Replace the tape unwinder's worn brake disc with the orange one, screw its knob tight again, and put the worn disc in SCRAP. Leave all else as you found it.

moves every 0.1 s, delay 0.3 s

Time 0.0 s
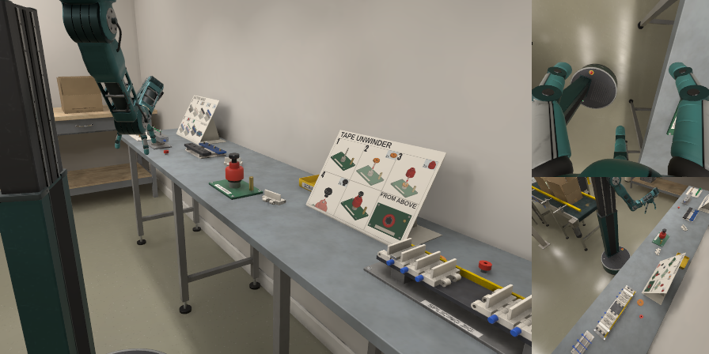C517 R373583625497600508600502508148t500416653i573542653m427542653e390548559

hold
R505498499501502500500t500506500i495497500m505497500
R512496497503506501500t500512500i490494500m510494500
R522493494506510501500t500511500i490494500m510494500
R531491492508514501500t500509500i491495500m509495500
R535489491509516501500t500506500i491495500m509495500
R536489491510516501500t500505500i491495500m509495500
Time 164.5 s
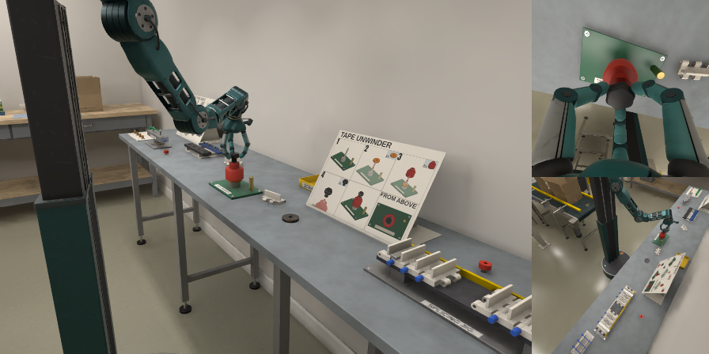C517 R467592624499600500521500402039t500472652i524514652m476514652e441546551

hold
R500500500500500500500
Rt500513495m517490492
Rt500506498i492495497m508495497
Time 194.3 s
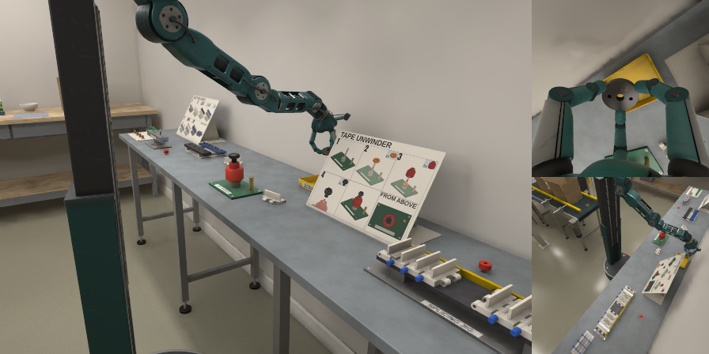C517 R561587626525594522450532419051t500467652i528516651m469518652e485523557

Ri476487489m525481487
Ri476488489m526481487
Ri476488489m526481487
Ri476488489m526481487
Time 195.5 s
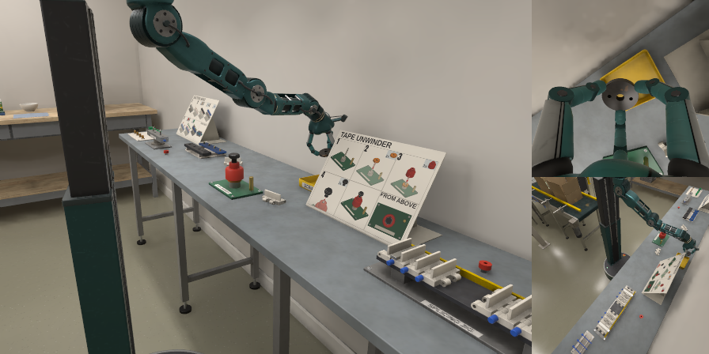C517 R559590625525594523450533420051t500467652i528516651m469518652e485526557

R501524500i476488490m526480487e500521500
R501521501i476488490m526480487e500522500
R500520500i476488490m526480487e500523500
R499520500i476488490m526480487e500523500
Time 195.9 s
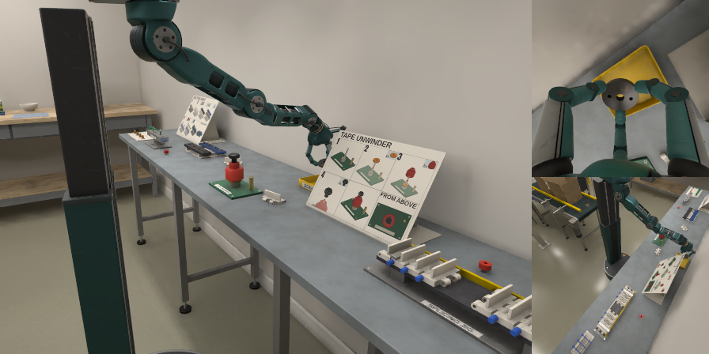C517 R558600625525594523451533420051t500467652i528516652m469518652e485534557

R499521500t499522492i476488490m526480487e500522500
R500522500t499522492i477488490m526480487e500521500
R500521500t499522492i477488490m526480487e500522500
R501521500t499522492i477488490m526480487e500521500
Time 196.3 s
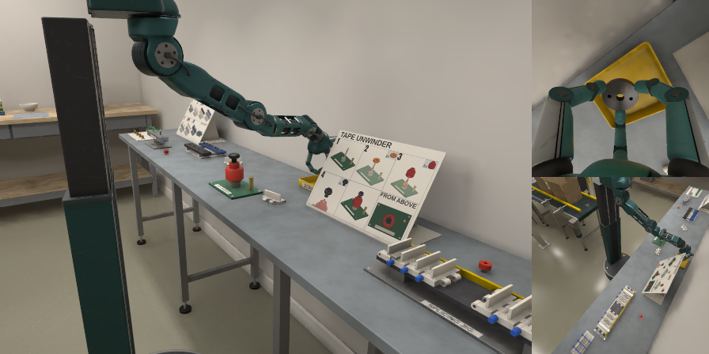C517 R558609625526594523451533420051t500467652i528516652m469518652e485544557

R500519500t499522492i477488490m526480487e499523499
R500515500t499522492i477488490m526480487e498525498
R500508500t499522492i477488490m526480487e498517499
Rt499522492i477488490m526480487
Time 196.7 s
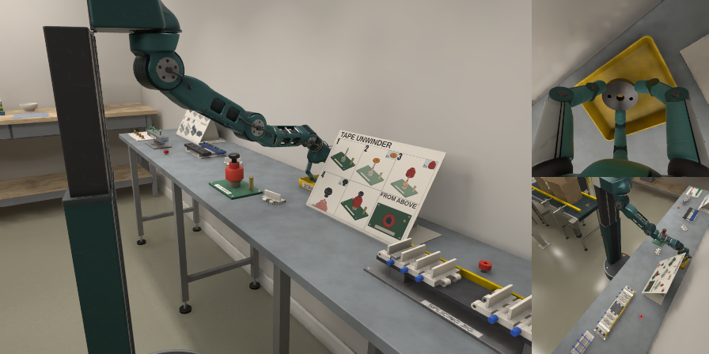C517 R559618625525594523451533420051t500467652i528516652m469518652e485552557

Rt499522492i477488490m526480487
Rt499522492i477488490m526480487
Rt499522492i477488490m526480487
Rt499521492i478489491m525482488
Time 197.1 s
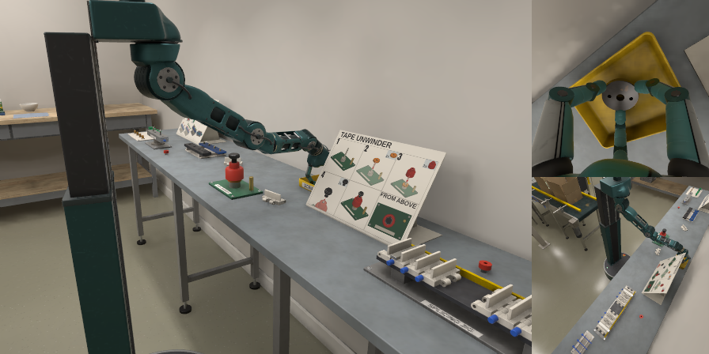C517 R559621625526594523451533420051t500467652i528516652m469518652e485559557

Rt500510497i489495497m512490496
R500499500500499500500t500499500i500500501m500500501
Ri501500500m499500500
R500498499500499500500t500499500i501501500m499501500
R500491499t500499500i501501499m499501499
R500479499t500497500i502501500m498501500
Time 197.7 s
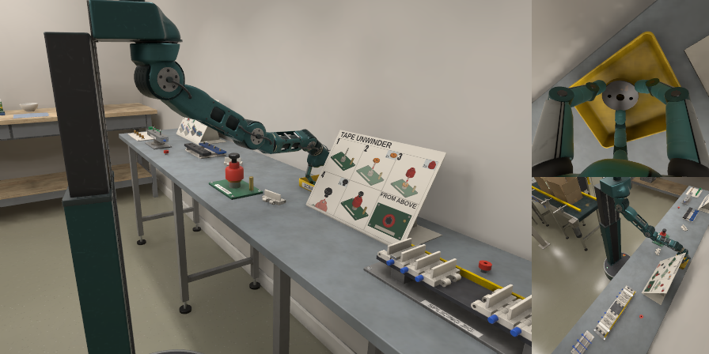C517 R559621625525594523451533419052t500466652i529517652m469518652e485559557

R500464500t500490500i507504500m493504500
R499453499500499499500t500491500i507504500
R496450497502497496500t500494500m497502500
R491455492504495491500i503502500
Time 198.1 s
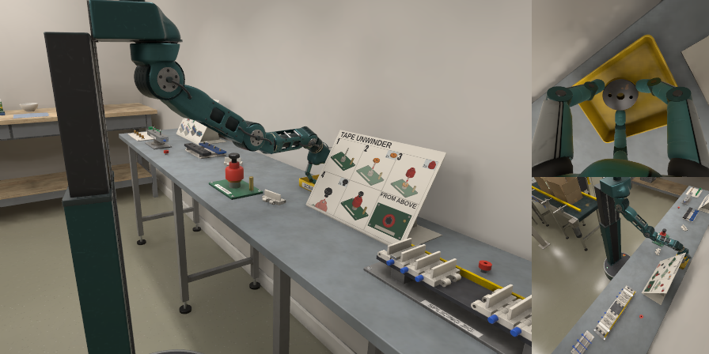C517 R559617625525594523452533419057t500464652i531518652m466519652e484560556

R487465488505494487500
R485474487506493485500
R484480486506492484500
R484482486506491484500
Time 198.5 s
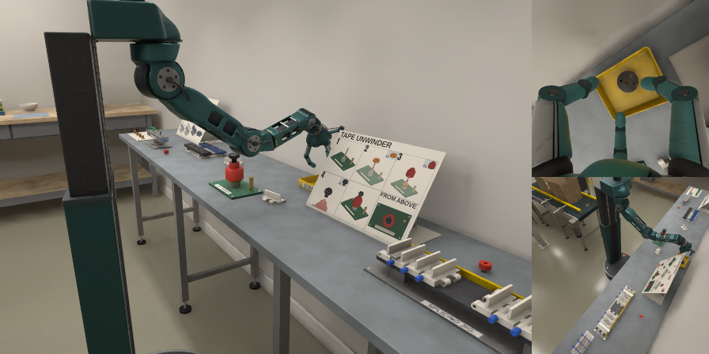C517 R557597624530591527457538418072t500456652i537522652m461522652e482566553

R485481486506491484500
R486481487506492484500
R487484489506493486500
R490488491504494489500
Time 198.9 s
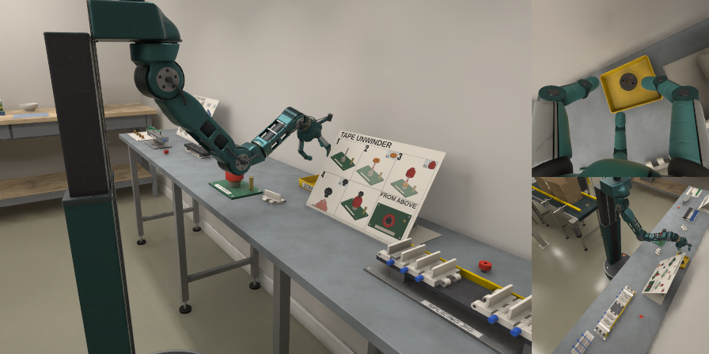C517 R551587618546580538476553418072t500456652i538522652m462522652e473578545

R494492494503497493500
R498497498
hold
hold
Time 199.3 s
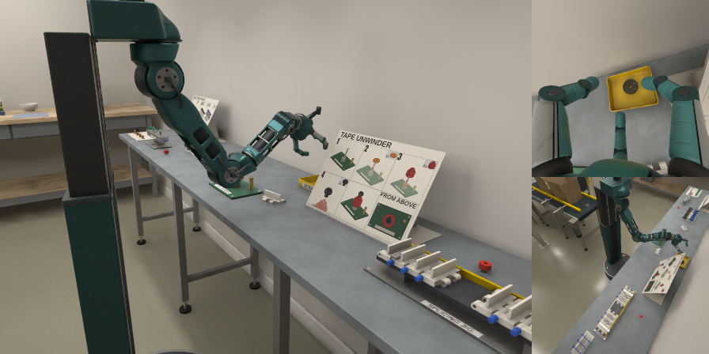C517 R546580614556566549496562422072t500456652i538522652m462522652e466585538

hold
hold
hold
hold
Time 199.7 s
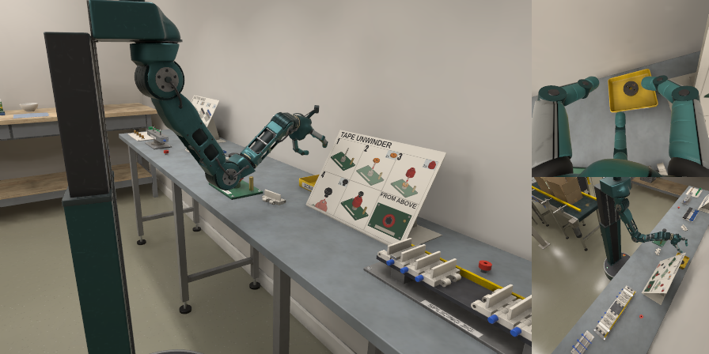C517 R546579613558564551498563422072t500456652i538522652m462522652e465586537

hold
hold
hold
hold
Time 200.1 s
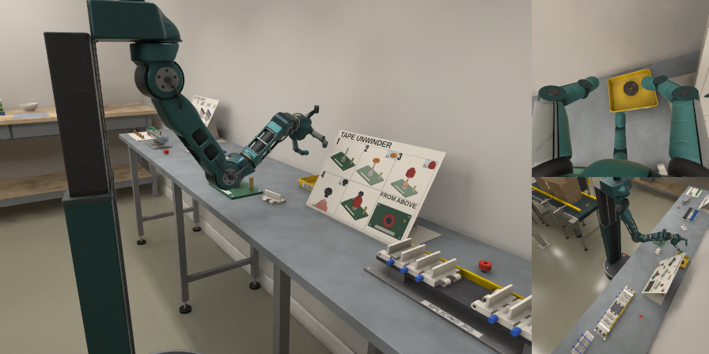C517 R545579613558564551498563422072t500456652i538522652m462522652e465586537

hold
hold
hold
hold
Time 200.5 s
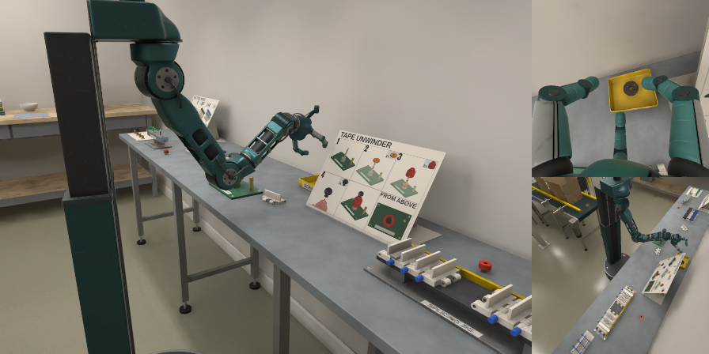C517 R545579613558564551498563422072t500456652i538522652m462522652e465586537

done
